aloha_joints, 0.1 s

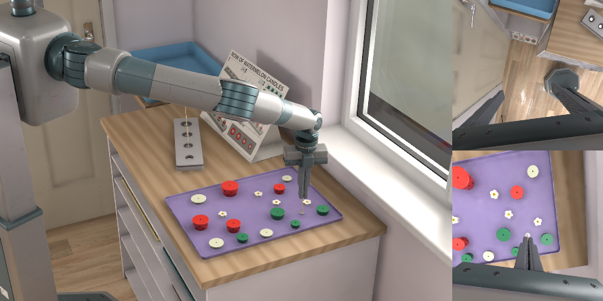R joints 81 70 -112 75 -84 60 -45, 541 -640 80, 0 0 -100, 75 -66 0, 2. L joints 23 101 -7 117 107 -100 26, 384 545 435, 0 0 -100, 0 -100 0, 128. Torso joints 881. Base. Camera -868 -1659 1238, 63 60 -50, 69 -73 -1
[0.399, 1.757, -0.118, 2.047, 1.859, -1.741, 0.453, 1.00, 1.410, 1.214, -1.951, 1.302, -1.473, 1.042, -0.780, 0.01, 0.881, 0.000, 0.000, 0.000]

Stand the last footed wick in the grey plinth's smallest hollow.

[0.401, 1.757, -0.120, 2.047, 1.859, -1.741, 0.453, 1.00, 1.421, 1.221, -1.949, 1.315, -1.478, 1.053, -0.773, 0.00, 0.881, 0.000, 0.000, 0.000]
